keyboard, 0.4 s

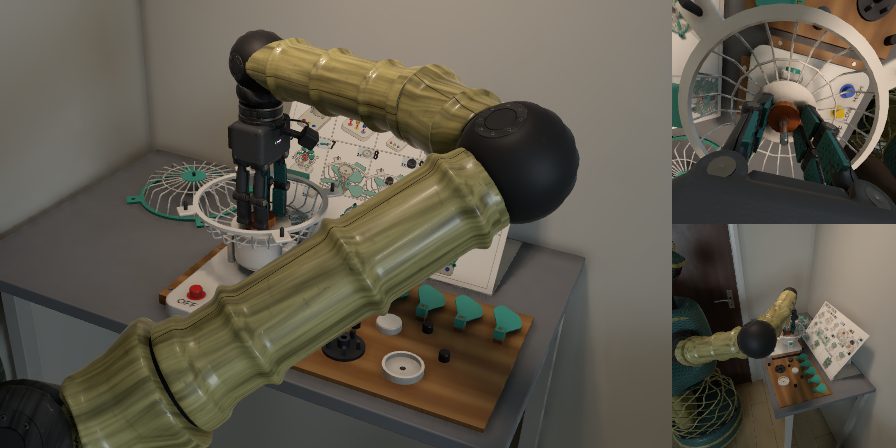R -90 593 1105, 0 100 -1, -48 0 -88, 39. Camera 1543, 2 49 87, 100 -4 0

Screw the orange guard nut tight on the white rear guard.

> e46 x9
